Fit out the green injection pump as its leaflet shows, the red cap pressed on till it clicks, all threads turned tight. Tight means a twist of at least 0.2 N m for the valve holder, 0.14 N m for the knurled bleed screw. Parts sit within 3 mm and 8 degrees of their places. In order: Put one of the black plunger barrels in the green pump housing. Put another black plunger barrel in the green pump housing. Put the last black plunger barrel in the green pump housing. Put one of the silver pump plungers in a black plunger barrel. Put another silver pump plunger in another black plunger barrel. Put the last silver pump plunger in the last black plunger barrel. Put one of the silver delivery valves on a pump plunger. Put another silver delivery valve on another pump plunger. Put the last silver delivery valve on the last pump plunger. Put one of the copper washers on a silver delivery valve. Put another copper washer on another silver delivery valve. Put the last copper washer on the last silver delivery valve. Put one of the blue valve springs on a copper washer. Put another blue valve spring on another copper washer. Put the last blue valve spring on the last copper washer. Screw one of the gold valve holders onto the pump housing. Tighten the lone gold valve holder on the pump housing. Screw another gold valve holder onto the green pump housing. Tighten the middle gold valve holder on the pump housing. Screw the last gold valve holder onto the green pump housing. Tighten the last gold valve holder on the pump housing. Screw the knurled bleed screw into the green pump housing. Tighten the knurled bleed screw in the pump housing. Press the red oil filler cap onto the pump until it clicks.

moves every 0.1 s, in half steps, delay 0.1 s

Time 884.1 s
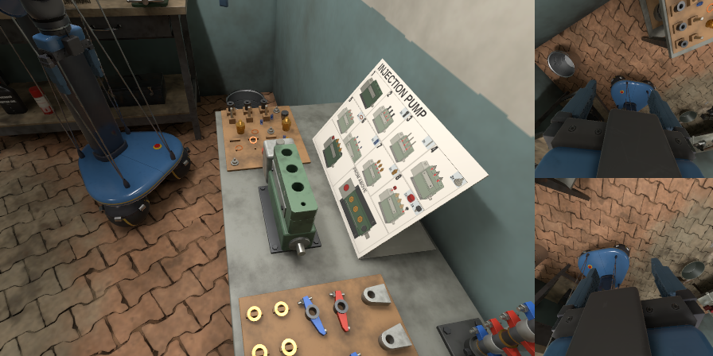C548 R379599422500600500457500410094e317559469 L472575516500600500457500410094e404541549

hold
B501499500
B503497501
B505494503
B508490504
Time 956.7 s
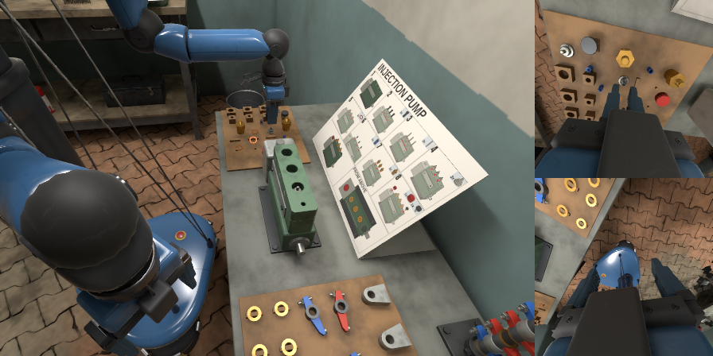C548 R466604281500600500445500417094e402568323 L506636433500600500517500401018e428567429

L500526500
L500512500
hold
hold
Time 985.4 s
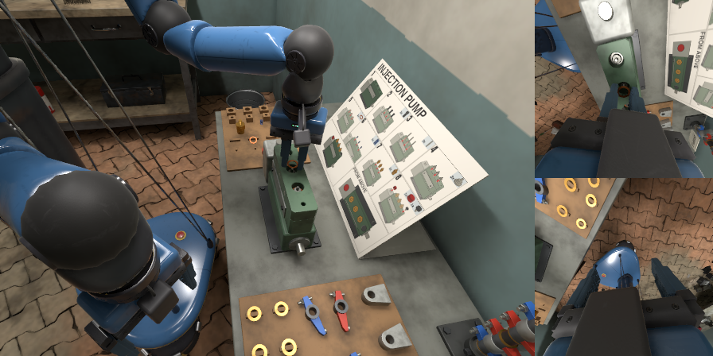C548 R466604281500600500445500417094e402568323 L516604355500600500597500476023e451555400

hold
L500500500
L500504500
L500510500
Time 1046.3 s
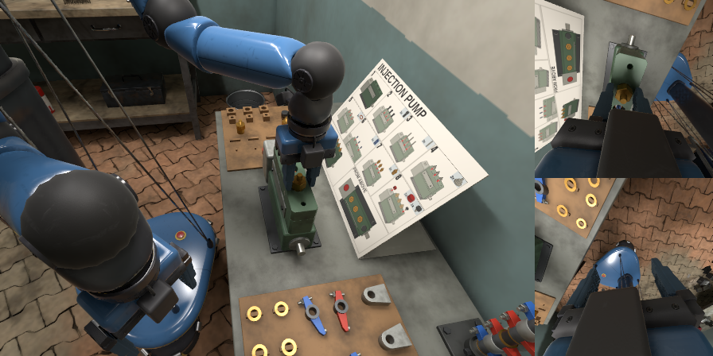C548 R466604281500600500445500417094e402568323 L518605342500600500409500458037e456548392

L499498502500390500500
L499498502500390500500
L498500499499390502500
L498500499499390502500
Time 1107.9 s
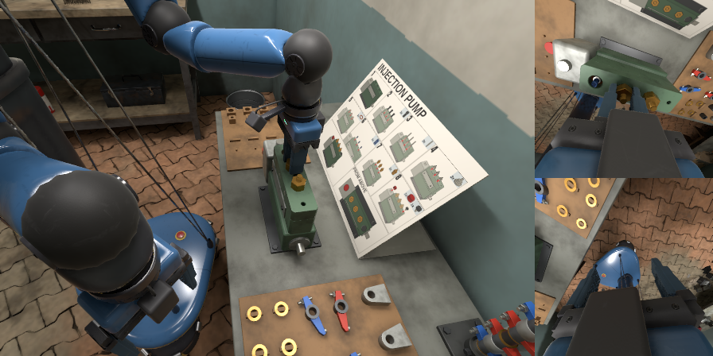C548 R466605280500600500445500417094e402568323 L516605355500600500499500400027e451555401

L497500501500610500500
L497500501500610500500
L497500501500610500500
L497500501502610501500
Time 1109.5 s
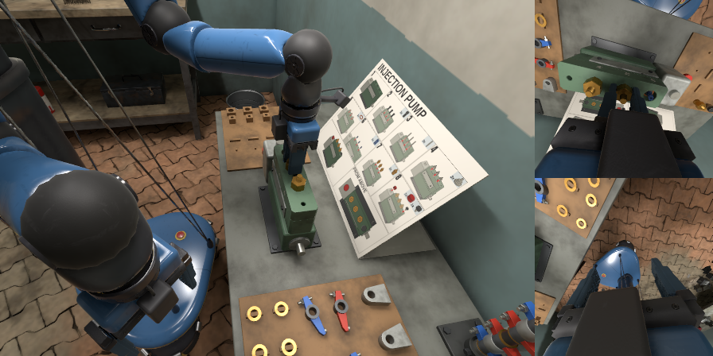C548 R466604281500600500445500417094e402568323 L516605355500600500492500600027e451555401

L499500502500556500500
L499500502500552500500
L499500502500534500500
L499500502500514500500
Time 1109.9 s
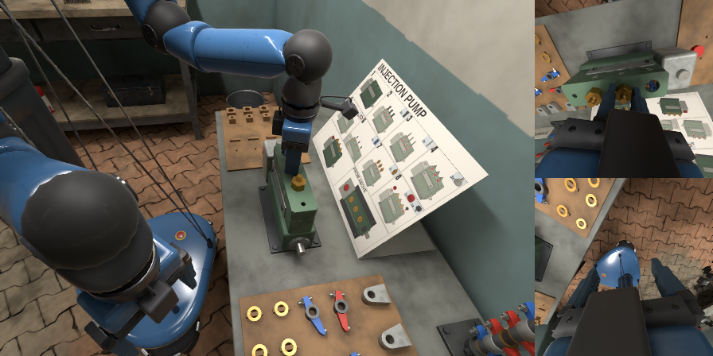C548 R466605280500600500445500417094e402568323 L516605355500600500521500598030e451555401

hold
hold
L499500502500502500510
L499500502500502500509
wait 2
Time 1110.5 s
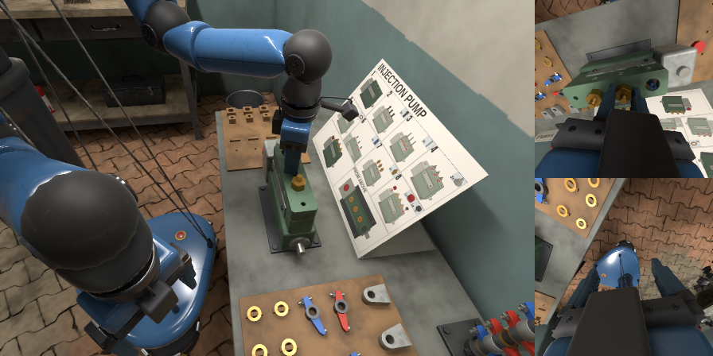C548 R466605280500600500445500417094e402568323 L516605355500600500522500598030e451555401

hold
L500498500
hold
hold
hold
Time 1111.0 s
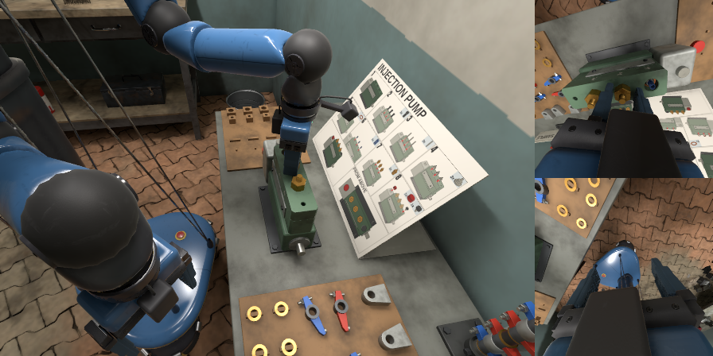C548 R466604281500600500445500417094e402568323 L516605355500600500523500597038e451555401

hold
hold
L500482500
L499462504500498500500
L501452515500490500500
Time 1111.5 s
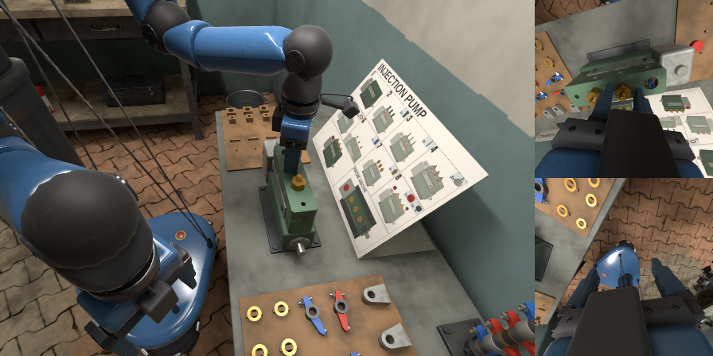C548 R466604281500600500445500417094e402568323 L516601355500600500522500598038e451555401

L501454528500480500500
L500472540500470500500
L502492547502466501500
L503506550502464501500
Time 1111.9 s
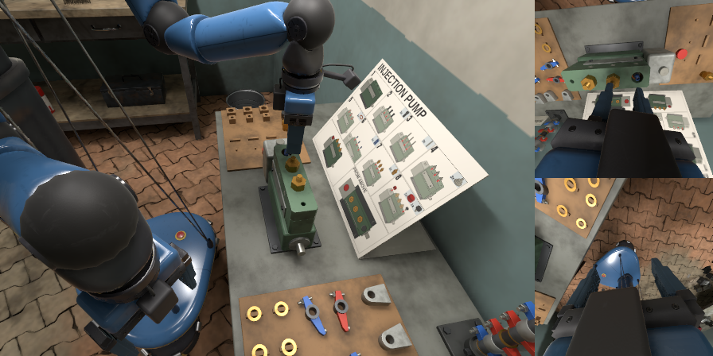C548 R466604281500600500445500417094e402568323 L516595363500600500502500600038e450556404

L502512547500464500500
L502518547500464500500
L502518547500464500500
L501520549500464500500
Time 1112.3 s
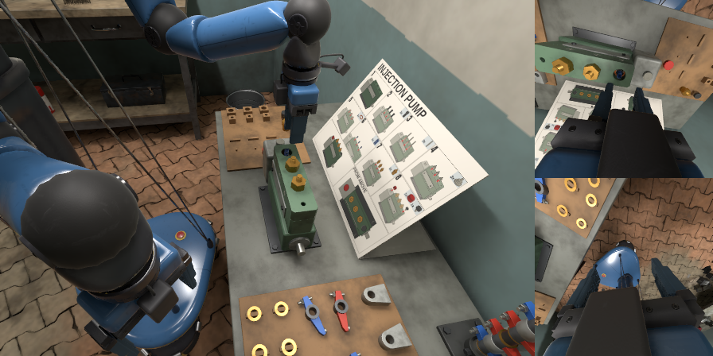C548 R466604281500600500445500417094e402568323 L517599375500600500471500596038e447559410

L501518549500466500500
L502520547500466500500
L502520547502464501500
L501522549502464501500
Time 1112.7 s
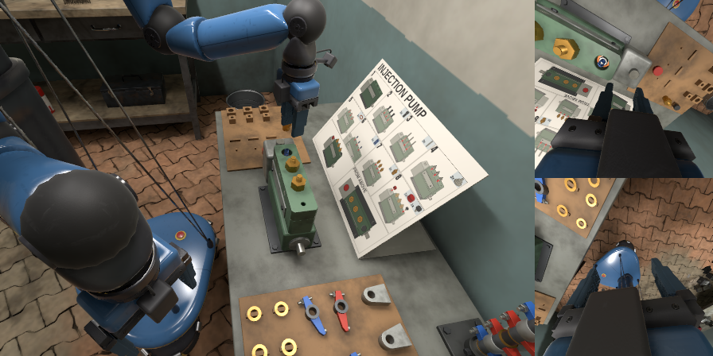C548 R466604281500600500445500417094e402568323 L517603385500600500449500586038e445561415

L502522547500464500500
L502522547500464500500
L501522549500466500500
L501522549500466500500
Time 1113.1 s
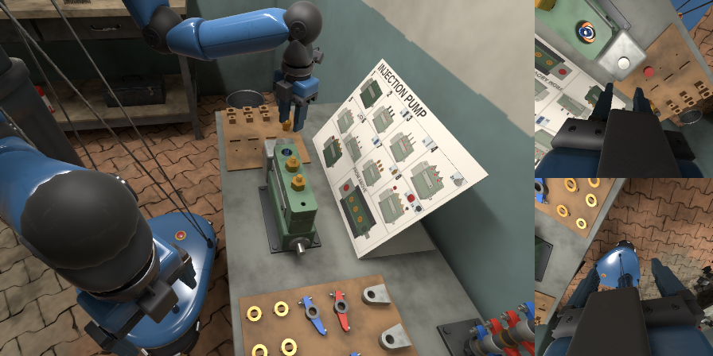C548 R466604281500600500445500417094e402568323 L517608395500600500428500569038e442563419

L502524547500464500500
L502524547500464500500
L502522547503464499500
L501522549503464499500
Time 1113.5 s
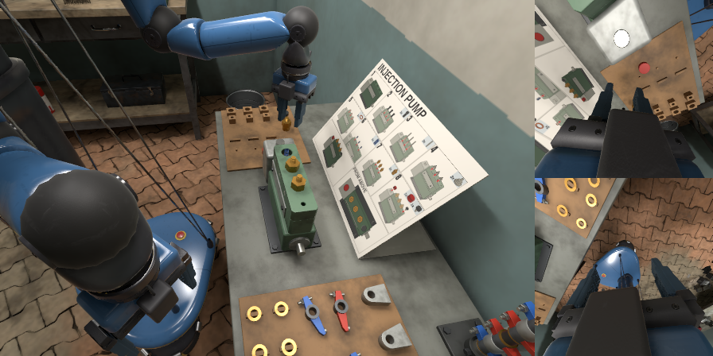C548 R466604281500600500445500417094e402568323 L518613406500600500412500547038e440564422

L501522549500464500500
L502522547500466500500
L502524547500466500500
L502524547500464500500
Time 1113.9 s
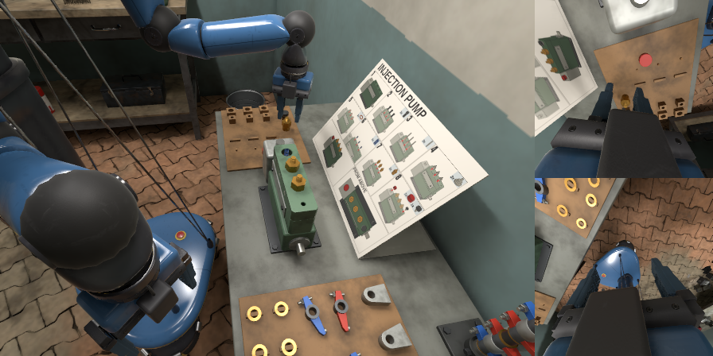C548 R466604281500600500445500417094e402568323 L518619417500600500402500521038e439564425

L501522549500464500500
L501522549500464500500
L502522547502464501500
L502522547503466499500
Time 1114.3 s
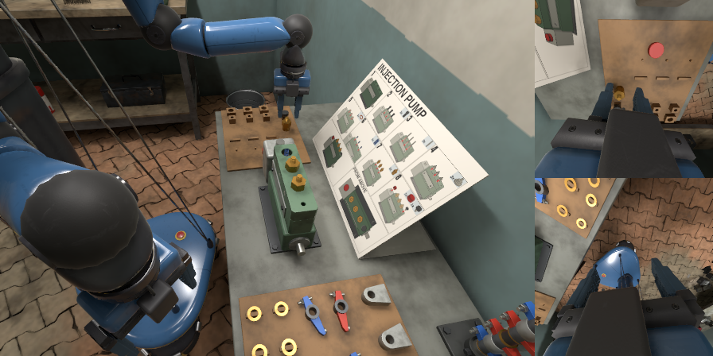C548 R466604281500600500445500417094e402568323 L518624427499600500400499493038e439564428

L502522547501466498500
L502520541500470500500
L501514532500476500500
L501508520500486500500
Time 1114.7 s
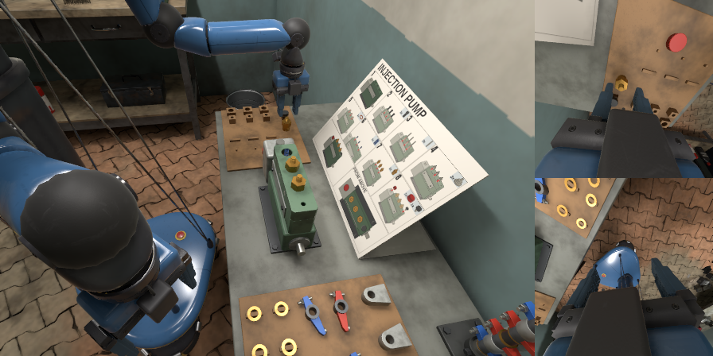C548 R466604281500600500445500417094e402568323 L519628437500600500404500471038e439564430

hold
hold
hold
hold
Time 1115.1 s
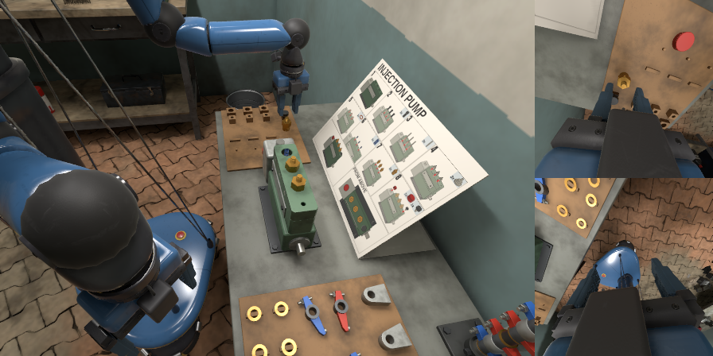C548 R466604281500600500445500417094e402568323 L519629437500600500405500469038e440564431

L500514500500498500500
L500528500
L500538500501498498500
L500542500
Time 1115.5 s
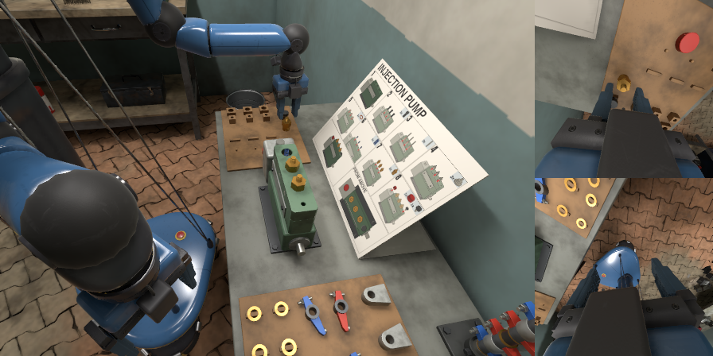C548 R466604281500600500445500417094e402568323 L519634437500600500405500468038e440564431

L498534499
L500522500
hold
L500502500
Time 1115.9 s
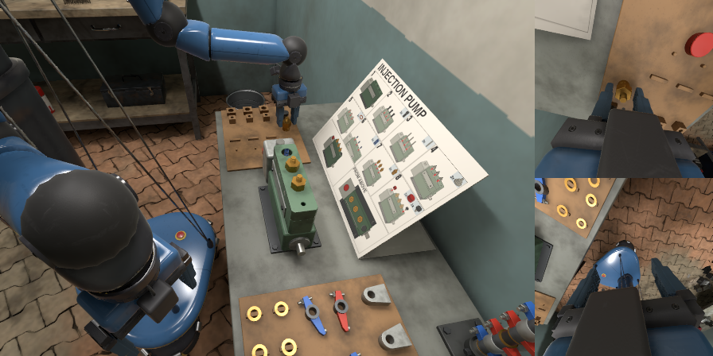C548 R466604281500600500445500417094e402568323 L519639437500600500405500468038e441563431

hold
L498500499500500500481
hold
hold
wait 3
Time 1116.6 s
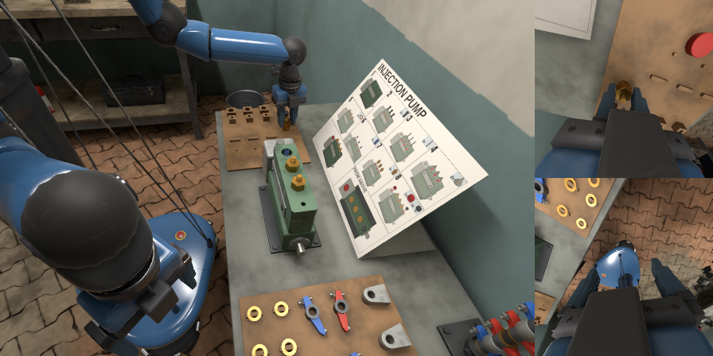C548 R466604281500600500445500417094e402568323 L519639437500600500405500468027e441564431

hold
L500500500500500500492
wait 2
L499482496500494500500
L500466489500486500500
L499462478500478500500
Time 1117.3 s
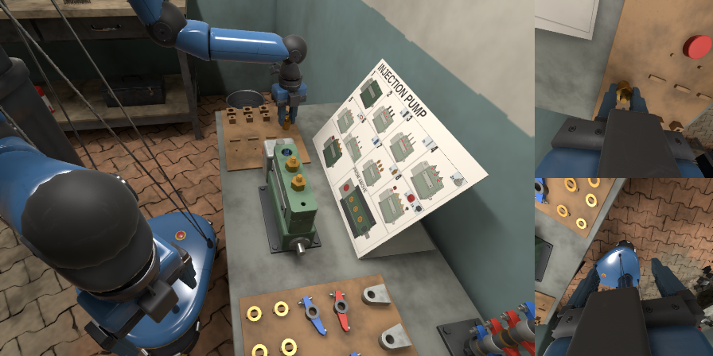C548 R466604281500600500445500417094e402568323 L519636436500600500407500463027e440564430

L498466470500470500500
L497470467500464500500
L497472467499464502500
L497474467499464502500
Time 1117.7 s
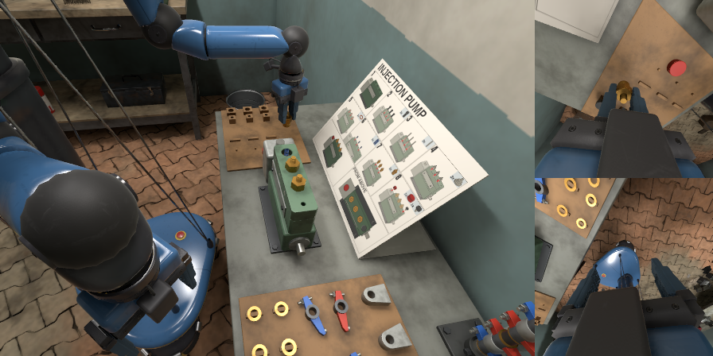C548 R466604281500600500445500417094e402568323 L518629429500600500419500441027e439564428

L497476467500464500500
L497476467500464500500
L497474467500464500500
L497474467500464500500
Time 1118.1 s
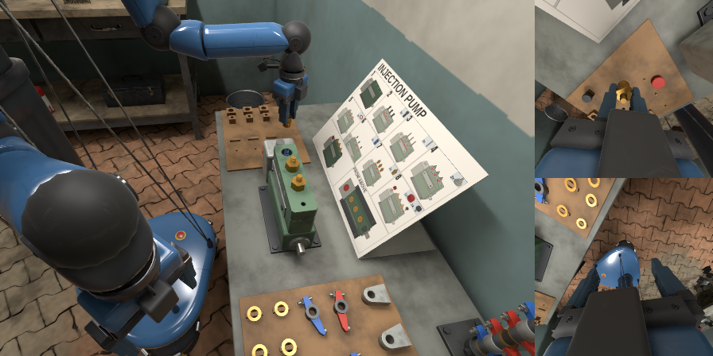C548 R466604281500600500445500417094e402568323 L518624422500600501439500421027e438564427

L497476467500464500500
L497476467498464499500
L497474467498464499500
L496474469500464500500
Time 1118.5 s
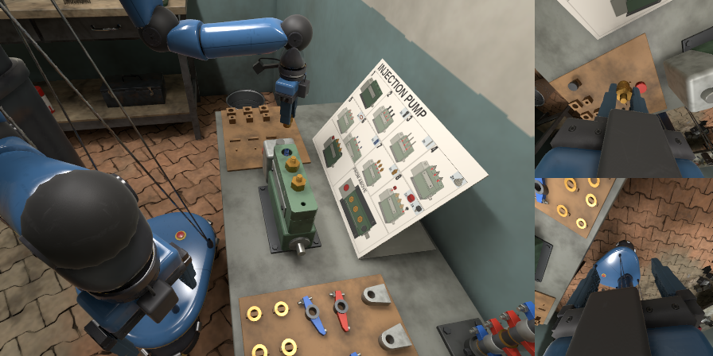C548 R466604281500600500445500417094e402568323 L517619415500600500463500407027e438564425

L497474467500466500500
L497476467499466502500
L497474467499464502500
L497474467500464500500
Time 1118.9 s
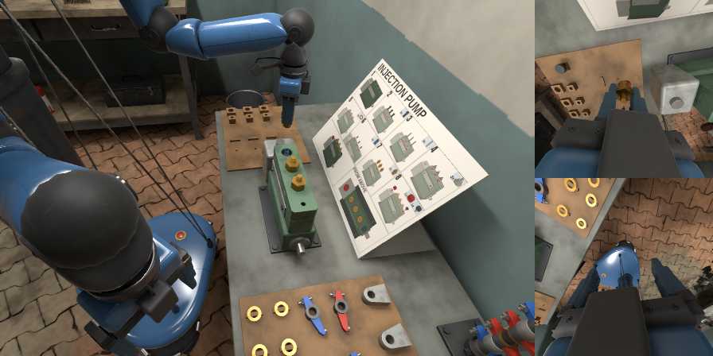C548 R466604281500600500445500417094e402568323 L517613407500600500489500401027e439564423

L497476467500464500500
L499476468498464499500
L497476467500464500500
L497478467500464500500
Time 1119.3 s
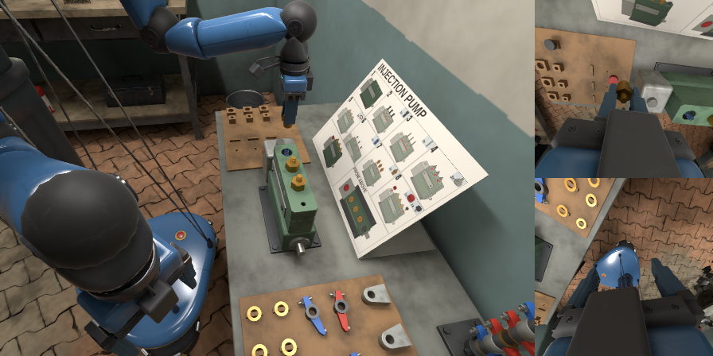C548 R466604281500600500445500417094e402568323 L516608400500600500517500401027e440563421

L497480467500464500500
L497482467500464500500
L497484467500464500500
L497484467498464499500
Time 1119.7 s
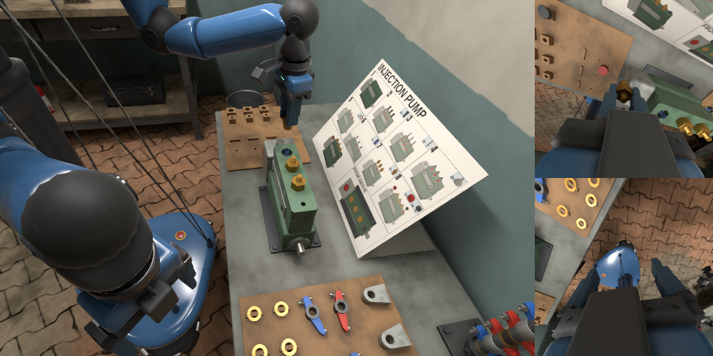C548 R466604281500600500445500417094e402568323 L516604393500600501544501410027e442563418

L496484469498464499500
L496484469500466500500
L497486467500466500500
L497486467499464502500
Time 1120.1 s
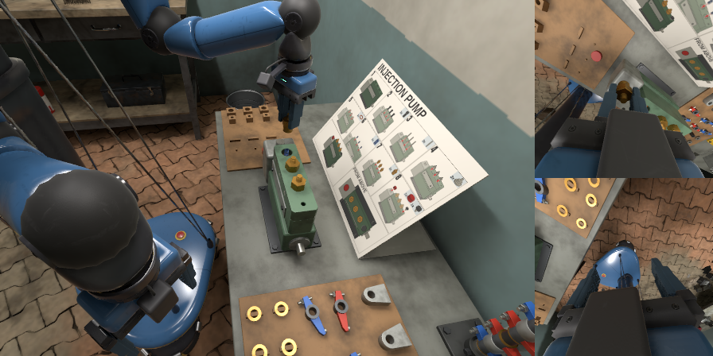C548 R466604281500600500445500417094e402568323 L515601386500600500566500425027e443562415

L497484467499464502500
L497484467500464500500
L497486467498464499500
L497488467498464499500
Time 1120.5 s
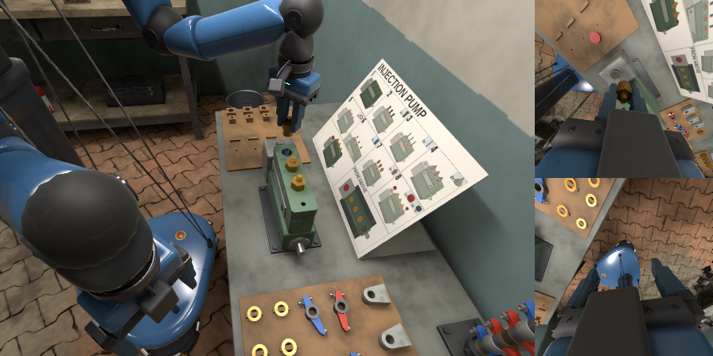C548 R466604281500600500445500417094e402568323 L514598378500600500584500446027e445560412

L496490469500464500500
L497492467500464500500
L497496467500464500500
L496500469500468500500
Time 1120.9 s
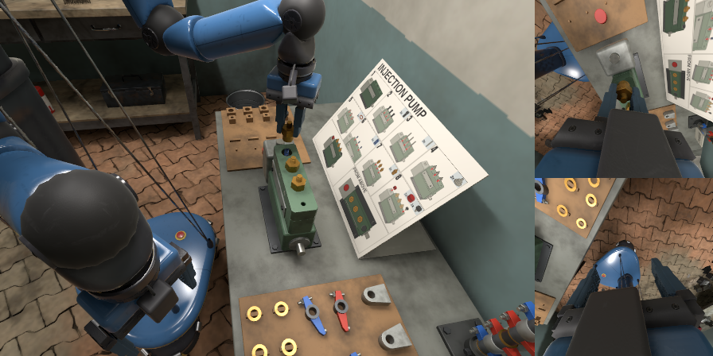C548 R466604281500600500445500417094e402568323 L514597370500600500597500474027e447559409

L497504473500472500500
L499502485500482500500
hold
hold
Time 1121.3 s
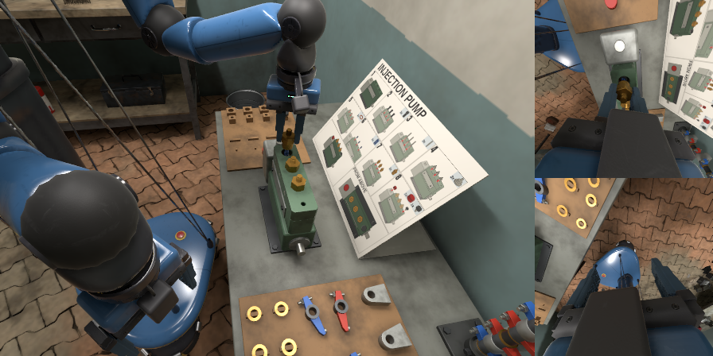C548 R466604281500600500445500417094e402568323 L514597367500600500599500485027e447558407

hold
hold
L500508500
L500516500
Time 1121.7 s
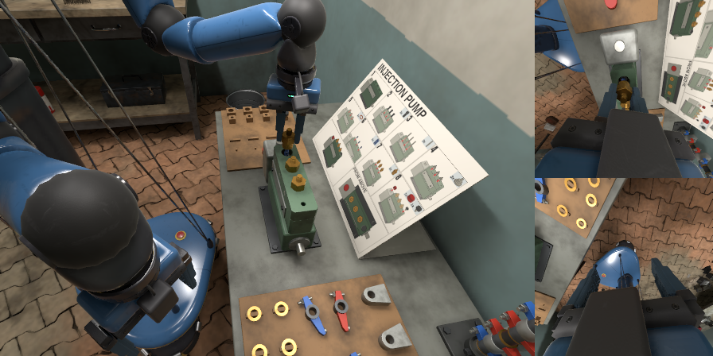C548 R466604281500600500445500417094e402568323 L514598367500600500599500485027e447558407

L498520499
L500520500
L500518500
L500516500
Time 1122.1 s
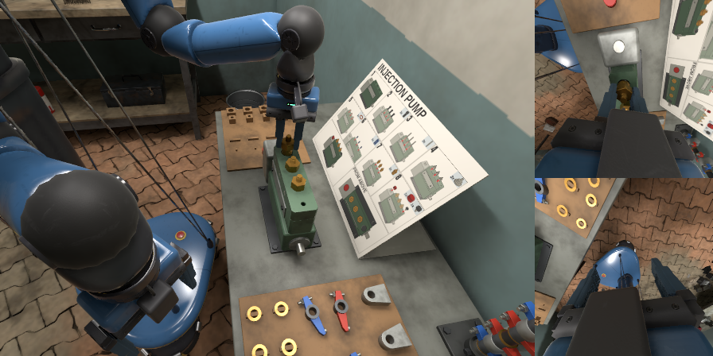C548 R466604281500600500445500417094e402568323 L514602367500600500599500485027e447559408

L498510499
hold
hold
L500500500500536500500
